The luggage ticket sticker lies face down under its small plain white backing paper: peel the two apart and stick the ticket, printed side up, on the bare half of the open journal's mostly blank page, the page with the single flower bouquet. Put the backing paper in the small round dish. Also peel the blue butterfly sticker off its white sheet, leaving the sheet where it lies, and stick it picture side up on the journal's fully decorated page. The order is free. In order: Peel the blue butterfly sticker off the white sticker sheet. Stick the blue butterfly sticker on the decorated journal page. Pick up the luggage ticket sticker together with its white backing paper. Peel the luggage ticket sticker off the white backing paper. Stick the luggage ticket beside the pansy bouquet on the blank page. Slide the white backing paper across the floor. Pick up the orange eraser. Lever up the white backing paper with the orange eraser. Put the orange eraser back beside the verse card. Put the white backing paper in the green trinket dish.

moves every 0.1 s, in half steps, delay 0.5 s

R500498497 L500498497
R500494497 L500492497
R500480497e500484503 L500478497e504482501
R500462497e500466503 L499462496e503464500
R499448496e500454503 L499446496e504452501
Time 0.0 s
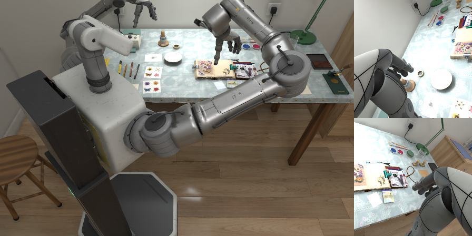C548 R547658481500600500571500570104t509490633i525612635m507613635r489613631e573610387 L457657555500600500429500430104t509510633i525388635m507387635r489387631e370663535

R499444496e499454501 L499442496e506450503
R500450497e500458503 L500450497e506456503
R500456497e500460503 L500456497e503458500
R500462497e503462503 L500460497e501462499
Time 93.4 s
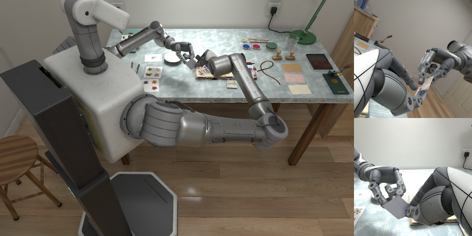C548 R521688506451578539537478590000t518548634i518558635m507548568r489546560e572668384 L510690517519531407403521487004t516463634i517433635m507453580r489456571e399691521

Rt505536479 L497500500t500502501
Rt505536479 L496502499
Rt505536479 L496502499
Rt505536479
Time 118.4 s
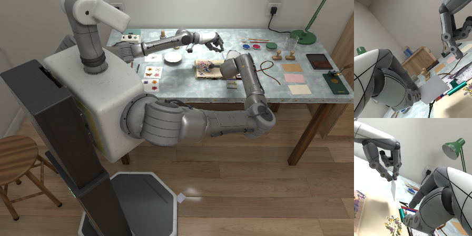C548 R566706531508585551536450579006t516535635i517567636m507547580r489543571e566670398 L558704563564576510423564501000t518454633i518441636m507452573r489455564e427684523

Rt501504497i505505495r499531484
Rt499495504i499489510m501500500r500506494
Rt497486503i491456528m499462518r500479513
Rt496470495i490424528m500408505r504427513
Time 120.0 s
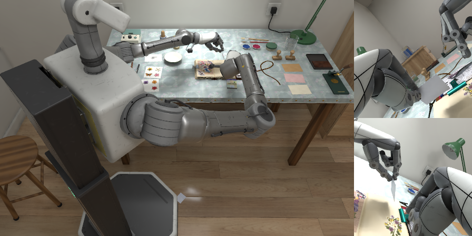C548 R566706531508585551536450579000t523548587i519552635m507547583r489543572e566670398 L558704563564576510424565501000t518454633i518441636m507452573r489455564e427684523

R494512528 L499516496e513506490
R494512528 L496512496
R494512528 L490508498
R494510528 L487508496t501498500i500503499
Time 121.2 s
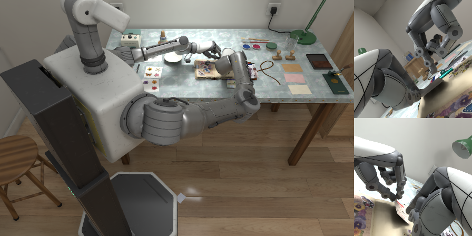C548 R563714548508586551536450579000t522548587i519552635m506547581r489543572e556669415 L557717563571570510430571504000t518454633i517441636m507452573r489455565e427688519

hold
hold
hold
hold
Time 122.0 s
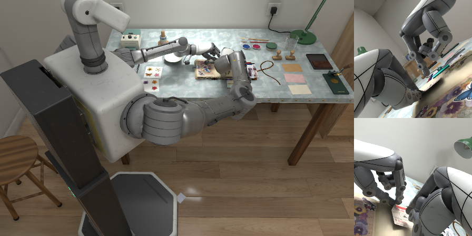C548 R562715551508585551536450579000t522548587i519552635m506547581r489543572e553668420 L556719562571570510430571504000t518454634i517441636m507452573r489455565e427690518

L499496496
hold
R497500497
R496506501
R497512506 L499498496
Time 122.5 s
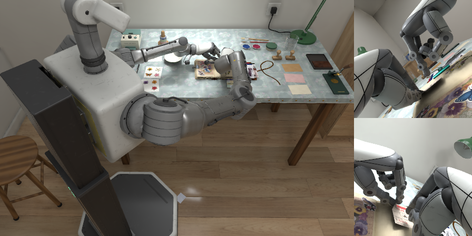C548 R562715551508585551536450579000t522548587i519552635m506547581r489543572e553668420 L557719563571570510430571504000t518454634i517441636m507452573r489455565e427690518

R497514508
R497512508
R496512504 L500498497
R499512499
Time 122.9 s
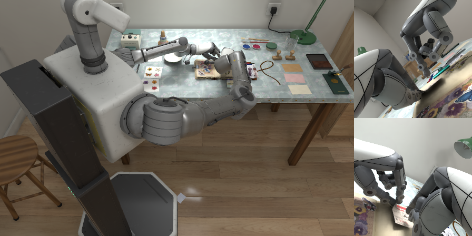C548 R562715551508585551536450579000t522548587i519552635m506547581r489543572e553668420 L557719562571570510430571504000t518454634i517441636m507452573r489455565e427690518

R499514496
R499510496
R496510496
R497510497 L497496497
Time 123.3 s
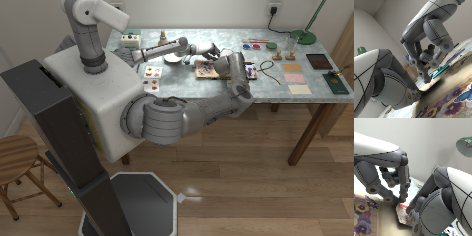C548 R562718554508586551536450579000t522548587i519552635m506547581r489543572e551668423 L556719562571570510430571504000t518454634i517441636m507452573r489455565e427690518

R497510497
hold
Ri500499500
hold
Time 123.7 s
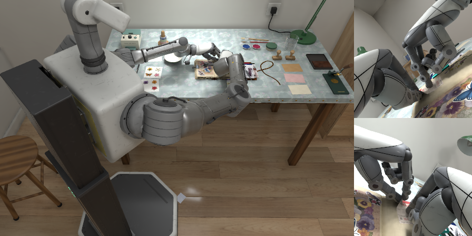C548 R562721554508585551535449579000t522548587i519552635m506547581r489543572e549668423 L557719562571570510430571504000t518454634i517441636m507452573r489455565e428690518

Ri499498499
hold
Ri500499500 L500498500
Ri499501500
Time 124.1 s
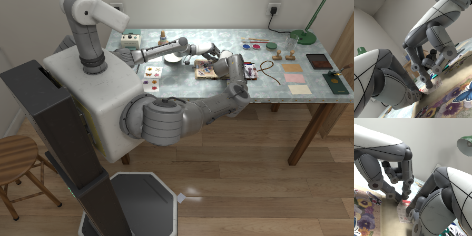C548 R562721554508585552535449578000t522548587i519553635m506547581r489543572e549669424 L556719562571570510430571504000t518454634i517441636m507452573r489455565e427690518

Ri499500500
hold
Ri500498499
L499496499t501498499i501502499
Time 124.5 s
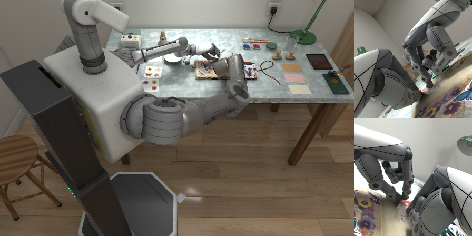C548 R562721554508585552535449578000t522548587i519551634m506547581r489543572e549669424 L556719562571570510430571504000t518454634i517441636m507452573r489455565e427690518

L500492500t500499500i500501500
Ri499500500 L500490500t500501500i500499500
Ri499501501 L501488501
L500488500i500498500
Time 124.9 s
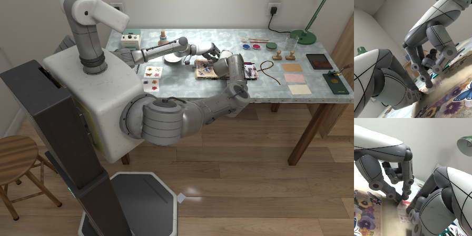C548 R562721554508585552535449578000t522548587i518552635m506547581r489543572e549669424 L557719562571570510430571504000t518454634i517441636m507452573r489455565e428690518

Ri500497499 L493488501t500500499
L484490504t500501499i499496500
L479490507t500503499i499496500m500500502r500501502
L477490508t500503499m500501504r500501504
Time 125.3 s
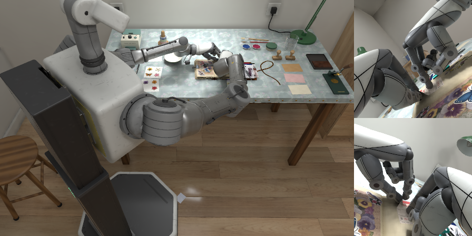C548 R562721554508585552535449578000t522548587i518553635m506547581r489543572e549669424 L557719562571570510430571504000t517456634i518441636m507452573r489455565e428689518

Ri500497499 L476488509m500501505r500501505
L476490507t500501499
R502508493 L477490505m500500502
L479490504m500500502r500500501
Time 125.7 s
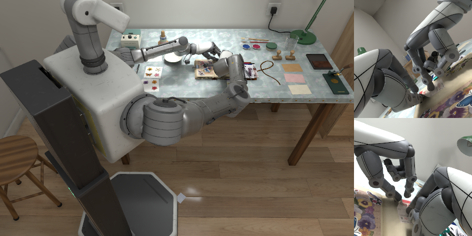C548 R562721554508585552535449578000t522548587i518552635m506547581r489543572e549669424 L556718562571570510430571504000t517460635i517439636m507452573r489455565e427689518

Lt500499501
L497498497t500499501
R503508494
hold
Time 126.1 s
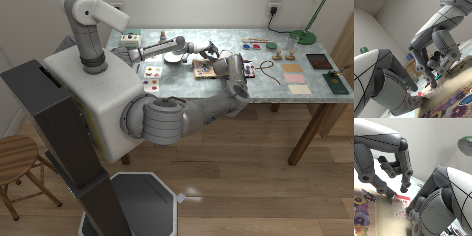C548 R561721555507585552535449578000t522548587i519552635m506547581r489543572e549669424 L552717564571570510430571504004t516465634i517436636m507453578r489456570e423690519

L501498496
hold
R503508492i500497499 L501498496
L501498496
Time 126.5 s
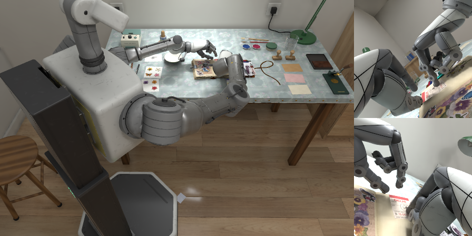C548 R561721555508585552535449578000t522548587i518552635m506547581r489543572e549669424 L549716565571570510430571504003t516464634i517436636m507453580r489456571e420689520

L501498496
L501498496
Ri500496499
hold
R503506494 L497492497
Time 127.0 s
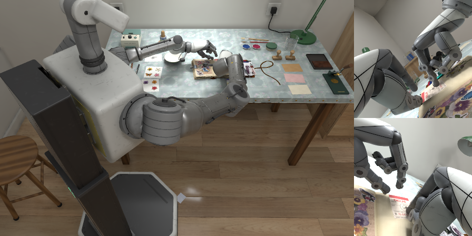C548 R561721554508585552535449578000t522548587i518552635m506547581r489543572e549669424 L550716565571570510430571504002t516463634i517436636m507453580r489456571e421690520

R503500494i501495498 L492482497e490490510
R503494494 L480470497e476484518
R502486493i501495498e501498501 L470462492e461482520
R499478490i500497499 L459456486e449480522
R499472484i500500501 L448450481
R502468476i499503501 L440448475
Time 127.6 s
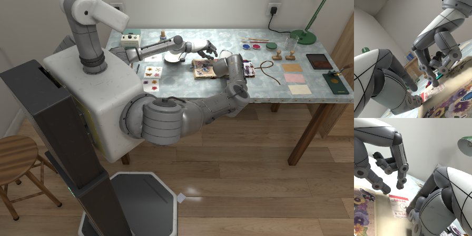C548 R561721554508585552535449578000t522548587i518553635m506547581r489543572e549669424 L550716564571570510430571504002t516463634i517436636m507453580r489456571e420689520

R503466469i499503501 L437450469
R502468468i500502501 L443454469
R502470470 L450462474
R502476479i500502501 L465474481
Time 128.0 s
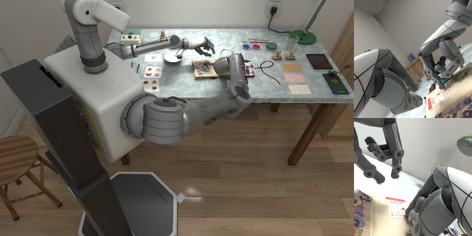C548 R562719554508586551536450579000t522548587i519548633m506547581r489543572e550669422 L545710564571570510430571504002t516463634i517436636m507453580r489456571e411686524

L483486491
hold
hold
hold
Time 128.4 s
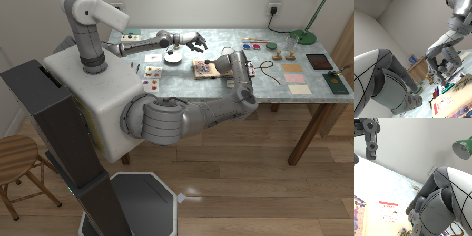C548 R563713549508585551536449579000t522547587i519550634m506547581r489543572e556669416 L532700559571570511429571504002t516463634i517436636m507453580r489456571e397686524

E507501
E526501
E555502
E588503
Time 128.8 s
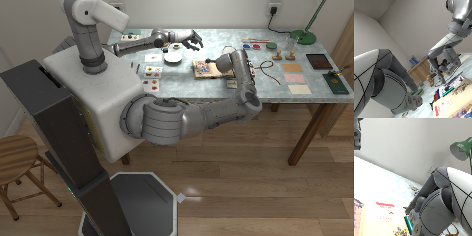C548 R563710546508585551536450579000t522547587i519551634m506547581r489543572e558668414 L527696557571570510430571504002t516463634i517436636m507453580r489456571e392686524

E618505
E642506
E657506
E662506
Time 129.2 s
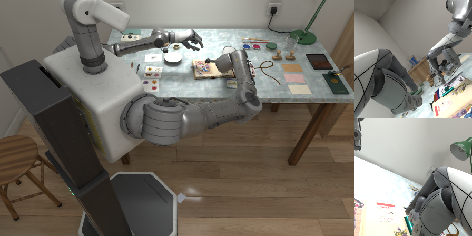C548 R563710547508585551536450579000t522547587i519551634m506547581r489543572e558668414 L527696557571570510430571504002t516463634i517436636m507453580r489456571e392686524

E655506
E639505
E614504
R499498496 E582503
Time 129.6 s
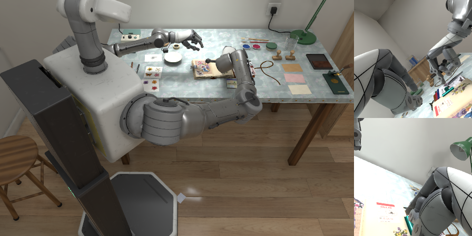C548 R563710547508586551536450579000t522547587i519551634m506547581r489543572e558668414 L527696557571570510430571504002t516463634i517436636m507453580r489456571e392686524

hold
hold
hold
hold
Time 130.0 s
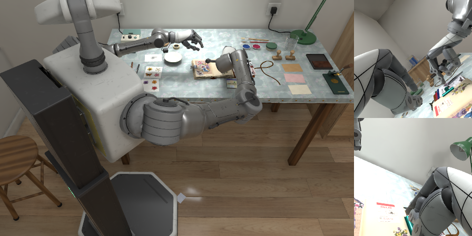C548 R563710547508585551536450579000t522547587i519551634m506547581r489543572e558668414 L527696557571570510430571504002t516463634i517436636m507453580r489456571e392686524

hold
hold
hold
E497500
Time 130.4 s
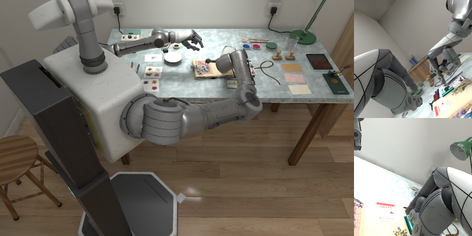C548 R563710546508585551536450579000t522547587i519551634m506547581r489543572e558668414 L527696557571570510430571504002t516463634i517436636m507453580r489456571e392686524

E482500
E456501
E423502
E390503
E364503
E346504
E338504
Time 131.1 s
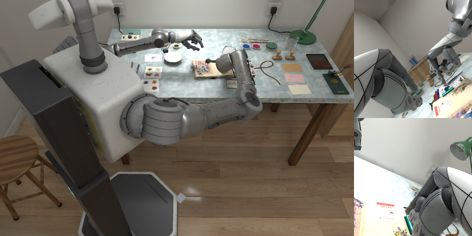C548 R563710546508585551536450579000t522547587i519551634m506547581r489543572e558668414 L527696557571570510430571504002t516463634i517436636m507453580r489456571e392686524

E339504
E351504
E372503
E402502
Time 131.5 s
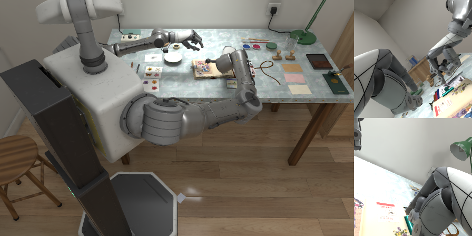C548 R563710546508585551536450579000t522547587i519551634m506547581r489543572e558668414 L527696557571570510430571504002t516463634i517436636m507453580r489456571e392686524

E437501
hold
hold
hold
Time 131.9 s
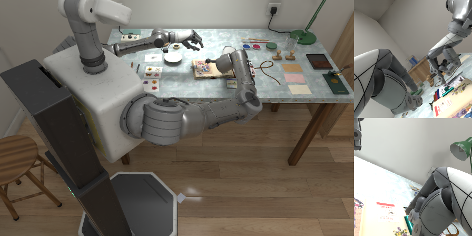C548 R563710546508585551536450579000t522547587i519551634m506547581r489543572e558668414 L527696557571570510430571504002t516463634i517436636m507453580r489456571e392686524

hold
hold
hold
R501482479 L490490473491504497500
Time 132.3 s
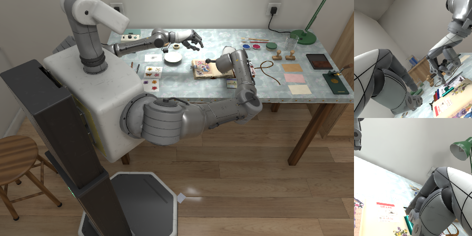C548 R563710546508585551536450579000t522547587i519551634m506547581r489543572e558668414 L527696557571570510430571504002t516463634i517436636m507453580r489456571e392686524

R505466460 L480482449482508496500
R509452439 L468474427473510493500
R509448428 L463468414467512493500
R512452416 L461468409463514492500
R514458408e540492419 L459468407462516493500
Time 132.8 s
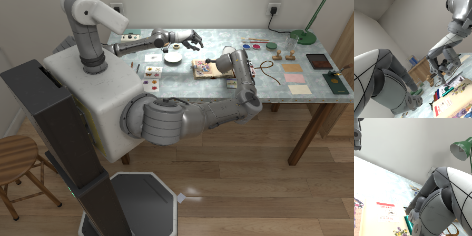C548 R563710546508586551536450579000t522547587i519551634m506547581r489543572e558668414 L527696557571570510430571504002t516463634i517436636m507453580r489456571e392686524

R514468397 L458470409463518495500
R515472389 L458468406465518496500
R515476387 L456468407466518498500
R515480384 L456468407466520498500
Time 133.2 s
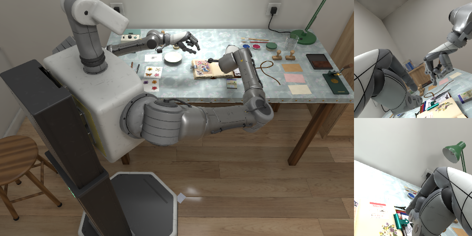C548 R565700534508585552536449578000t522547587i519551634m506547581r489543572e565667403 L521691541574566491433574494002t516463634i517436636m507453580r489456571e384687521

R515480384 L455466409467520499500
R515480384 L452466409469520500500
R517486385 L452466412470520502500
R518496387 L454468416472520500500
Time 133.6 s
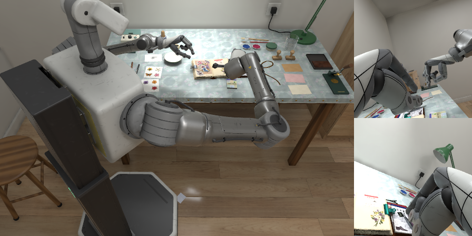C548 R568694513508585552536449578000t522547587i519551634m506547581r489543572e573666384 L512685522574558467435573482002t516463634i517436636m507453580r489456571e374686519

R521512387 L461472426475516500500
R522522388 L468478441479514502500
R522530388 L481486465
R521532392
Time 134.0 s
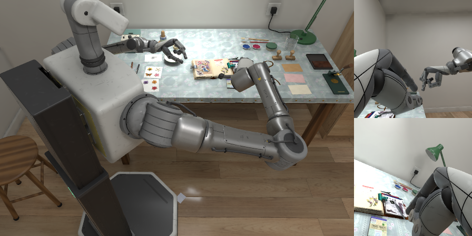C548 R571689490508585552536449578000t522547587i519551634m506547581r489543572e577661361 L502678503569548445432569475002t516463634i517436636m507453580r489456571e365685516

R520528408
R516524426
R508514457
R503504483
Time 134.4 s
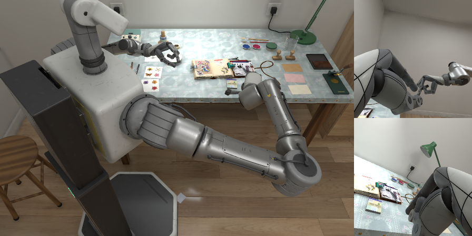C548 R575692467508585552536449578000t522547587i519551634m506547581r489543572e576655338 L494673489562538432429564471002t516463634i517436636m507453580r489456571e360685513

hold
hold
hold
hold
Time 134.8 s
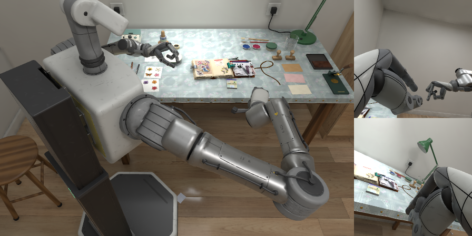C548 R579698450508585552536449578000t522547587i519551634m506547581r489543572e572648320 L494672488562538431429564471002t516463634i517436636m507453580r489456571e359686512

L496498499
R497500500 L494498500
hold
R497498500
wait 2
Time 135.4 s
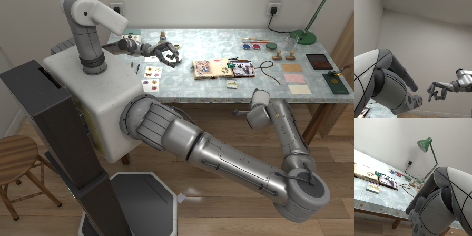C548 R580698449508585551536450579000t522547587i519551634m506547581r489543572e571647319 L494672488562538431429564471002t516463634i517436636m507453580r489456571e359686512

hold
R497500500500502503500
R494504500502504510500
R492506500503506517500
R489510503505510524500e500514506
R486512503505514532500e502512507
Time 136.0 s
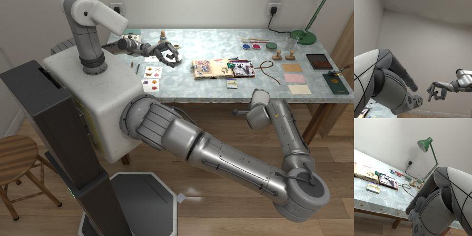C548 R580698449508585551536450579000t522547587i519551634m506547581r489543572e571647319 L494672489562538431429564471002t516463634i517436636m507453580r489456571e359686512

R485516504505516538500e502514510
R482518504505520544500e500518511
R479522507506524551500e500522511
R476522507508526558500e499524510
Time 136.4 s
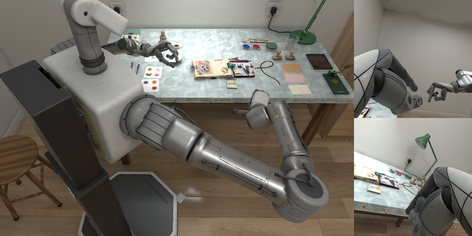C548 R578699449502585552542452577000t522547587i519551634m506547581r489543572e571648319 L494672489562538431429564471002t516463634i517436636m507453580r489456571e359686512

R476524507508530564500e499526513
R476526510507534568500e499528513
R476528510508538572500e497530514
R476532510507542576500e496532516
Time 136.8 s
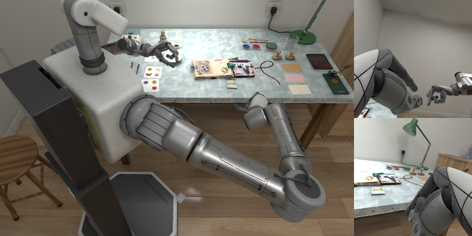C548 R574703451485581556564465568000t522547587i519551634m506547581r489543572e571651320 L494672489562538431429564471002t516463634i517436636m507453580r489456571e359686512

R476534507507546579500e495534514
R477536509504548582500e493538516
R479538507504552585500e493538516
R477544506501556588500e492538517
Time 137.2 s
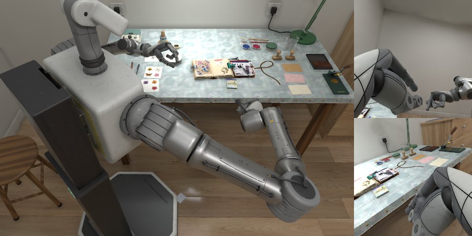C548 R569708453463565566587498550000t522547587i519551634m506547581r489543572e570657322 L494672489562538431429564471002t516463634i517436636m507453580r489456571e359686512

R476548502498558588500e490538519
R476552499498560588500e489538517
R473556496496564588500e488540519
R470558493491566586500e488538519
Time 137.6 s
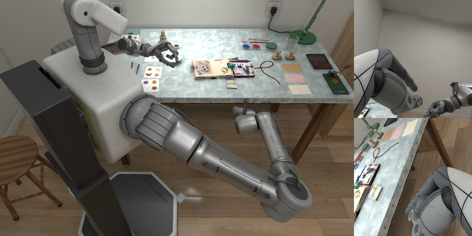C548 R564714456458538582585548521000t522547587i519551634m506547581r489543572e569664325 L494672489562538431429564471002t516463634i517436636m507453580r489456571e359686512

R466562489488566586500e486538520
R460564486487568585500e486538520
R455564484484568582500e485536519
R450562479480568578500e485534519
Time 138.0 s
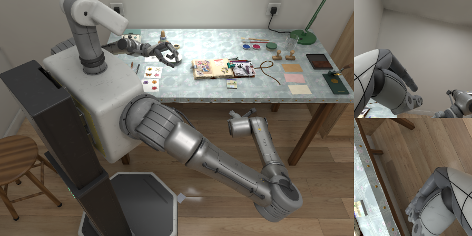C548 R560724457479517596541591493000t522547587i519551634m506547581r489543572e567672328 L494672489562538431429564471002t516463634i517436636m507453580r489456571e359686512

R445560477478566577500e482534519
R439556477477566572500e482534519
R437550475474564570500e482532519
R435546475473562565500e483532517
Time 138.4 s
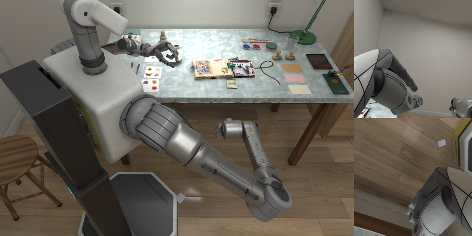C548 R555737455515524596474595481000t522547587i519551634m506547581r489543572e564680331 L494672489562538431429564471002t516463634i517436636m507453580r489456571e359686512

R430542474471560561500e482530516
R430534477471556556500e482528516
R432528478471552553500e482524516
R435522478470550549500e483524514
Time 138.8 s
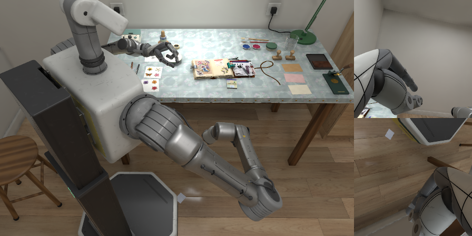C548 R544751450537552577424564494000t522547587i519551634m506547581r489543572e560687334 L494672489562538431429564471002t516463634i517436636m507453580r489456571e359686512

R439516480472546543500e483522512
R442512482474540539500e485520510
R447510485475536534500e487516510
R453506488476532530500e487514510
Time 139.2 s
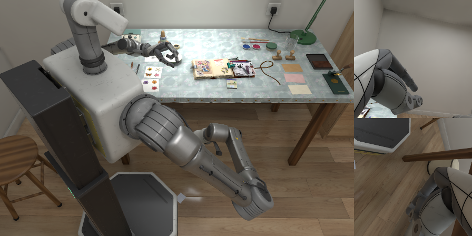C548 R530760443535581547406528521000t522547587i519551634m506547581r489543572e556693337 L494672489562538431429564471002t516463634i517436636m507453580r489456571e359686512

R460504489481526526500e489514509
R469502492483522520500e492510506
R473500493487518516500e493508504
R480498495492512511500
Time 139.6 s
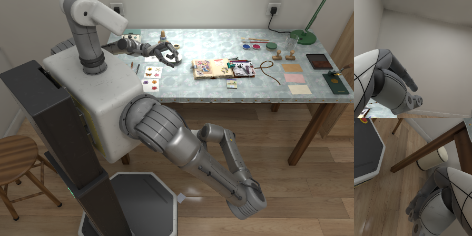C548 R517765438519596520412508547000t522547587i519551634m506547581r489543572e552698339 L494672489562538431429564471002t516463634i517436636m507453580r489456571e359686512

R487500496494506506500
R494500497497504503500
hold
hold
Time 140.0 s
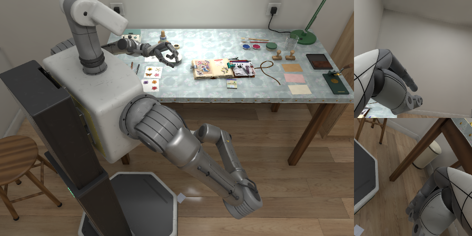C548 R509766436504600504422501562000t522547587i519551634m506547581r489543572e550701340 L494672489562538431429564471002t516463634i517436636m507453580r489456571e359686512

hold
hold
hold
R501500499
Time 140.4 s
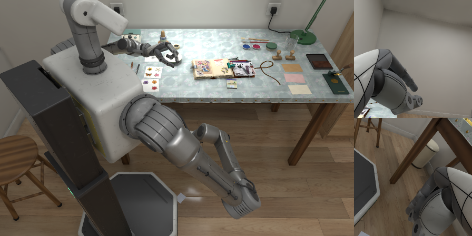C548 R506766435500600500425500566000t522547587i519551634m506547581r489543572e549702341 L494672489562538431429564471002t516463634i517436636m507453580r489456571e359686512

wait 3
L498508484489500500500
L495516470479500499500
L494526458469498498500
L494530452463498498500
L494532449460498498500
